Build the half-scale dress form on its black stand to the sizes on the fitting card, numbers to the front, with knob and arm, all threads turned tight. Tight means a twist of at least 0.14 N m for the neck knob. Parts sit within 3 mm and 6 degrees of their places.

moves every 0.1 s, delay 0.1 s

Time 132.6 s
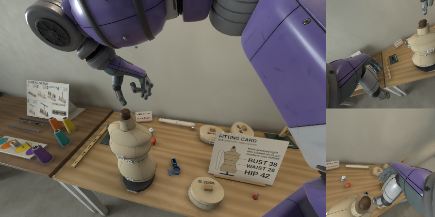C536 R482548330501600503581497559053t515512624i524579626m506580625r490541564e533490302 L394554280500600500506500400066t515494625i524413625m506412625r490460566e382529187

R543494512e541495501
R528496508
R513498504
hold
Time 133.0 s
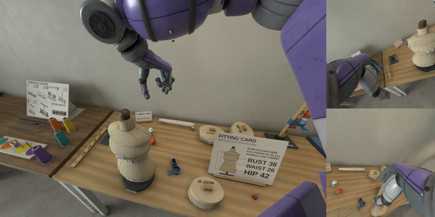C536 R495547334501600503580497559052t515513624i523580626m506580625r490540566e546489303 L394554281500600500506500400066t515494625i524413625m506412625r490460566e381529187

hold
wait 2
B506503500
B515510500
R498500502 B527517500
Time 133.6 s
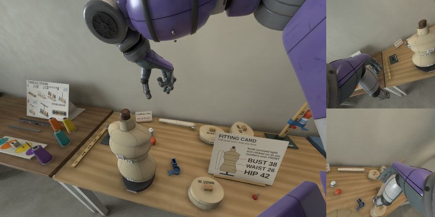C536 R495546334502600503581497559052t515513624i523580626m506580625r490540566e544489304 L394554281500600500506500400066t515494625i524413625m506412625r490460566e380529188

B537524500
B546529500
B552532500
B556534500
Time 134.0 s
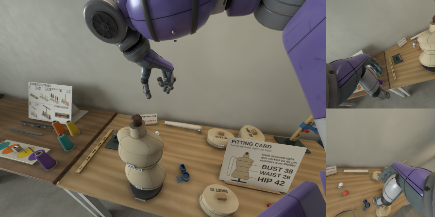C536 R495546334502600503581497559052t515513624i523580626m506580625r490540566e543489305 L394554281500600500506500400066t515494625i524413625m506412625r490460566e379529189

B557536500
B555535500
B552533500
B545528500
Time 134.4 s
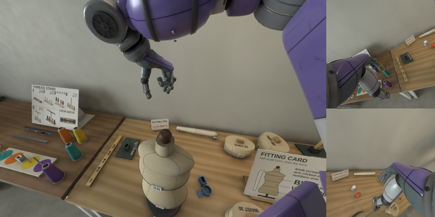C536 R495546334502600502581497559052t515513624i523580626m506580625r490540566e544489304 L395554281500600500506500400066t515494625i524413625m506412625r490460566e380529188

B538523500
B527517500
B517511500
hold
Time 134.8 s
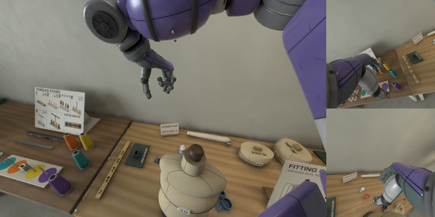C536 R495547334502600502581497559052t515513624i523580626m506580625r490540566e546489302 L395554281500600500506500400066t515494625i524413625m506412625r490460566e381529187

hold
hold
hold
hold
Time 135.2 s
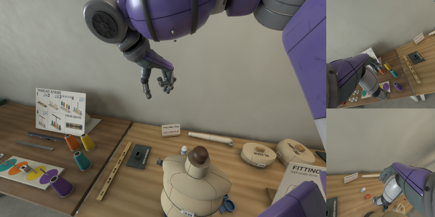C536 R495546334502600503581497559052t515513624i523580626m506580625r490540566e545489303 L394554281500600500506500400066t515494625i524413625m506412625r490460566e381529187

hold
hold
hold
R508508504
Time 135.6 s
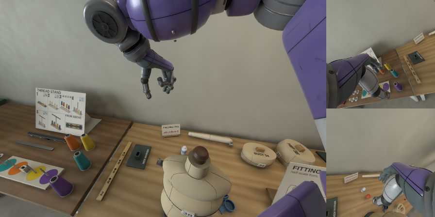C536 R495546334502600503581497559052t515513624i523580626m506580625r490540566e546489303 L394554281500600500506500400066t515494625i524413625m506412625r490460566e381529187

R518517509500499500500
R532529516500498500500
R543537521500496500500
R550541524500494500500e545521505
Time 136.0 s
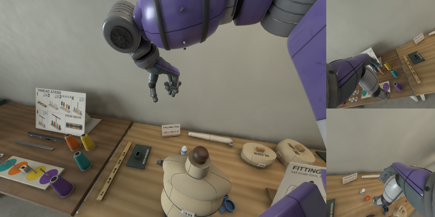C536 R504555339502600503579497561052t515513624i523580626m506580625r490540566e557495306 L394554281500600500506500400066t515494625i524413625m506412625r490460566e382529187

R551541525499492500500e549525502
R551539525499490501500e553536501
R551539524500489500500e555544498
R551538524500488500500e553545492
